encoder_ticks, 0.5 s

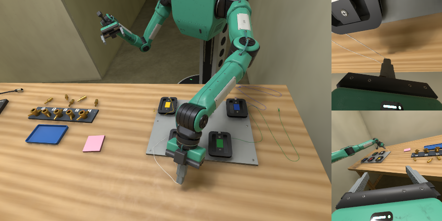R joints 25 28 8 114 -86 78 -26, 574 -232 184, 40 90 -16, 90 -42 -15, 110. L joints 84 37 -78 32 -111 56 13, 886 568 45, 55 21 -81, -27 96 7, 0. Torso joints 494. Camera 1005 723 586, -40 -55 -74, -71 70 -13
2337,2366,2140,3348,1073,2937,1755,110,2999,2463,1161,2413,784,2681,2196,0,494

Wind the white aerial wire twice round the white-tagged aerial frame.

2337,2366,2140,3348,1072,2937,1756,110,3007,2477,1170,2409,808,2760,2252,0,494
